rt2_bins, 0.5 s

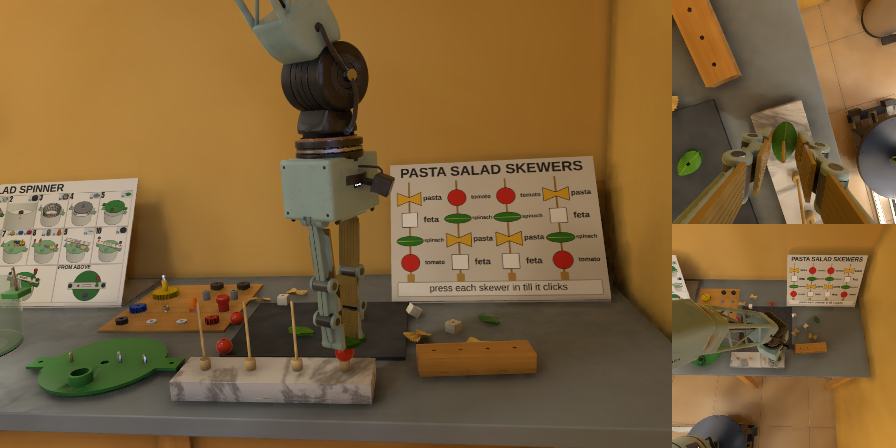R 707 179 100, 0 0 -100, -85 -52 0, 31. Base. Camera 405 -496 404, 40 89 -21, 90 -42 -6

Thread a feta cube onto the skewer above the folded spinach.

0 128 128 140 128 128 132 198 128 128 128
